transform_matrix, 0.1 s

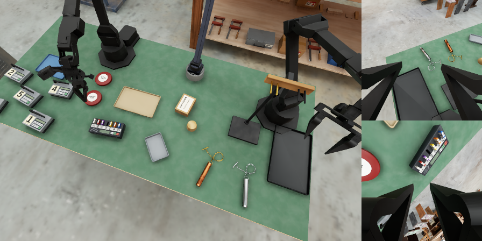R 427 -342 155, 51 20 -84, 47 75 46, 27. L 294 507 266, 70 -23 -67, -37 -92 -7, 66. Camera 603 176 779, -37 -16 -92, -41 91 1
right matrix: -0.721 0.472 0.508 0.427 0.630 0.751 0.196 -0.342 -0.288 0.461 -0.839 0.155; gripper: 0.027
left matrix: 0.604 -0.374 0.703 0.294 -0.301 -0.925 -0.234 0.507 0.738 -0.071 -0.671 0.266; gripper: 0.066

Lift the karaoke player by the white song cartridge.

right matrix: -0.794 0.318 0.518 0.439 0.466 0.866 0.183 -0.339 -0.390 0.386 -0.836 0.141; gripper: 0.024
left matrix: 0.604 -0.374 0.704 0.295 -0.300 -0.925 -0.234 0.506 0.739 -0.070 -0.671 0.266
